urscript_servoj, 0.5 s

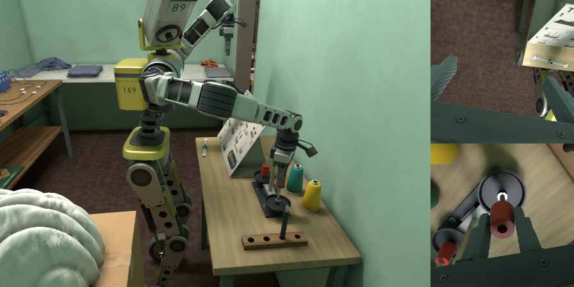R joints 102 53 -122 92 -83 68 62, 467 -309 145, 0 0 -100, -44 -90 1, 30. L joints 137 -12 99 98 -136 -87 -81, 313 463 436, 0 0 -100, 0 -100 0, 110. Torso joints 458. Base. Camera 218 -1150 689, 2 90 -44, 100 -2 2
servoj([1.7773, 0.9237, -2.1272, 1.6125, -1.4543, 1.1841, 1.0842]) # right
rq_move(186) # right
servoj([2.3957, -0.2066, 1.7315, 1.7065, -2.3730, -1.5126, -1.4068]) # left
rq_move(0) # left
set_torso([0.458])
set_base([0.000, 0.000, 0.0000])

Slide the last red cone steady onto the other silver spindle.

servoj([1.6631, 0.8735, -2.1687, 1.5447, -1.4888, 1.0512, 1.0854]) # right
rq_move(209) # right
set_base([0.000, 0.000, 0.0001])
